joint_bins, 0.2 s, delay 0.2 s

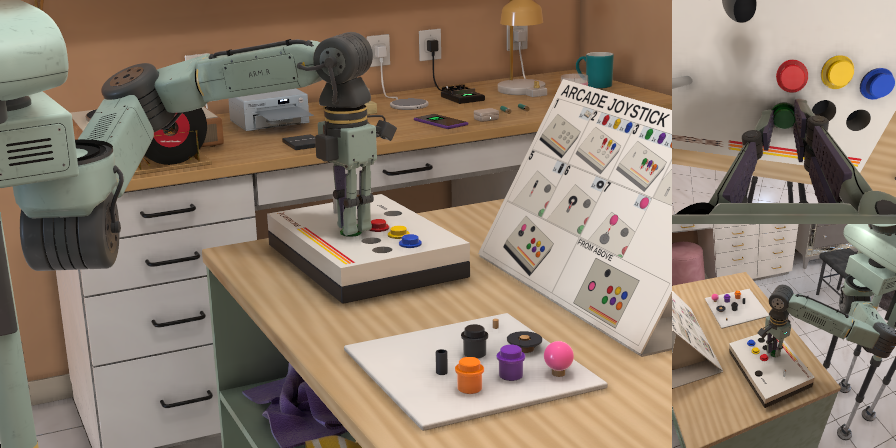R joints -63 104 73 112 -110 -100 120, 653 34 83, 0 0 -100, 14 -99 0, 23. Torso joints 585. Base. Camera -41 -1439 602, 39 87 -31, 90 -43 -5

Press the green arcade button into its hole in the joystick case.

128 128 128 129 129 128 127 1 128 128 128 128
